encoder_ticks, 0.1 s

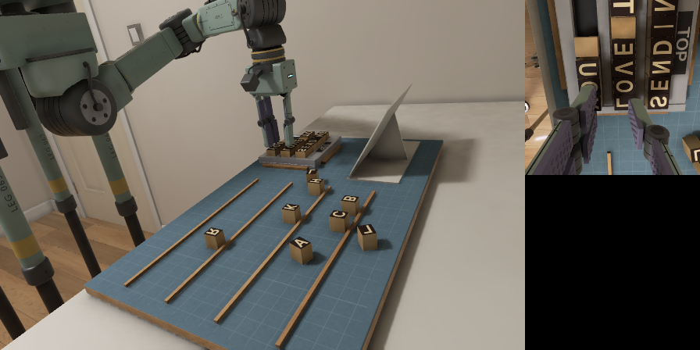R joints -86 106 79 122 -110 -91 -115, 589 145 78, 0 0 -100, 98 -22 0, 30. Torso joints 583. Base. Camera 844 -506 295, -40 83 -39, 92 36 -16
1072,3257,2944,3437,799,1014,735,30,583,0,0,2048

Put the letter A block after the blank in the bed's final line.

1176,3271,2955,3426,794,1027,684,30,582,0,0,2048
